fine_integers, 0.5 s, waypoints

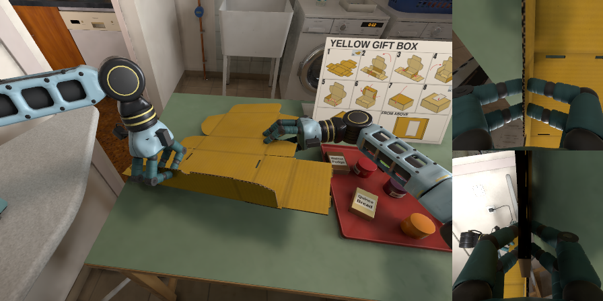R 554 -99 88, 0 97 -23, -17 -22 -96, 0, tips 19 -6 130, 19 7 131, -19 6 131, -19 -6 131. L 400 143 110, -22 -20 -95, 92 -37 -13, 0, tips 19 5 107, 19 -9 105, -19 -8 106, -19 5 106. Base. Head 2 47. Camera 134 3 492, 68 3 -73, 4 -100 0
55435,-9919,8800,-17945,1532,1230,0,1860,-590,13029,1857,674,13081,-1857,645,13053,-1857,-634,13070,39966,14317,11042,25220,17430,-4626,0,1857,543,10707,1857,-914,10512,-1857,-825,10647,-1857,502,10574,0,0,0,377,8213

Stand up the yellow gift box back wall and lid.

53564,-10139,6911,-18124,-4039,-3983,0,1856,1357,11959,1857,-2186,11147,-1857,-2240,11110,-1857,2189,11138,38596,13166,6212,25776,17778,-1457,31,1857,550,10654,1857,-855,10461,-1857,-684,10501,-1857,398,10425,5,2,-1,383,8210
